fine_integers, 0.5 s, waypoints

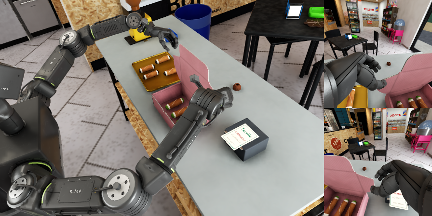R 694 -132 246, 2 68 -73, 100 -5 -2, 23, tips 13 23 104, 18 58 105, 3 60 105, -10 62 102, -23 64 92. L 696 247 241, 13 -69 -71, -98 -18 1, 31, tips 13 -17 104, 18 -61 105, 4 -60 105, -11 -62 102, -23 -64 92. Base. Camera 379 -653 812, 17 69 -70, 92 -36 -13
69381,-13213,24595,-18285,-17355,-7035,2305,1311,2315,10359,1761,5790,10483,342,5971,10499,-1042,6161,10229,-2317,6353,9192,69561,24697,24092,19433,-16113,7947,3073,1253,-1748,10431,1755,-6117,10529,379,-6045,10523,-1067,-6197,10205,-2329,-6352,9160,0,0,0

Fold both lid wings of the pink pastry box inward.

73019,-10784,24171,-17559,-17664,-7250,3060,1281,1783,10443,1758,6134,10555,343,6158,10525,-1046,6196,10229,-2313,6384,9195,69532,24744,24125,19422,-16120,7943,3121,1265,-1715,10436,1749,-6117,10542,376,-6014,10521,-1070,-6215,10201,-2322,-6354,9160,24,5,0
